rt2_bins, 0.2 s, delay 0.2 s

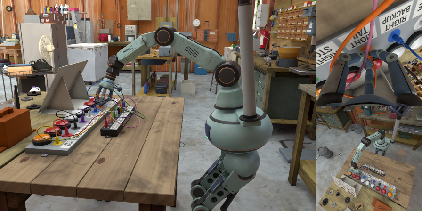R 670 -109 50, 32 27 -91, 71 56 42, 7, tips 0 -10 144, 10 6 146, -10 6 146. Base. Camera 200 1369 464, 9 -96 -27, -100 -9 1

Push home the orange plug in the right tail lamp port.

0 127 128 129 128 128 128 192 128 127 127 130 129 128 125 129 128 128 128 128
